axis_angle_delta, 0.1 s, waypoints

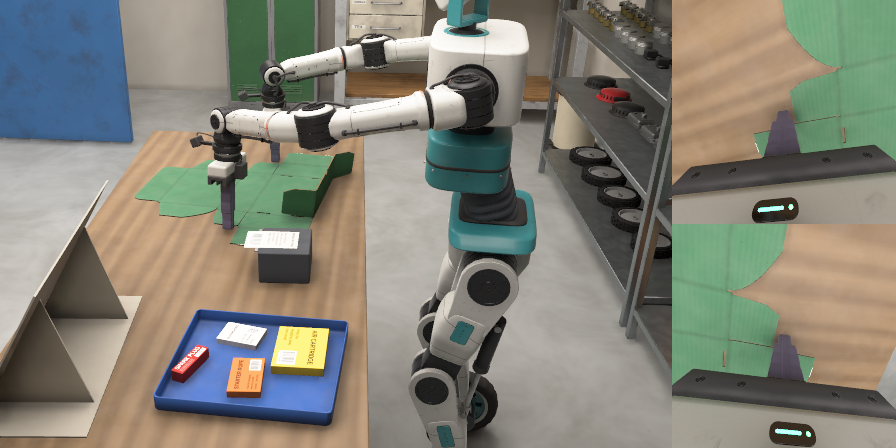R 592 -292 15, 0 -9 -100, 8 -99 9, 0. L 598 154 16, 1 9 -100, -9 -99 -9, 0. Base. Camera 58 1769 868, 15 -88 -45, -98 -18 2

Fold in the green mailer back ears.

right position: 0.0 0.3 -0.3; rotation: 0.86 -0.48 -0.20 0.2; gripper: 0.1
left position: 0.0 -0.2 -0.3; rotation: -0.61 -0.75 -0.24 0.1
base: 0.0 0.0 0.0
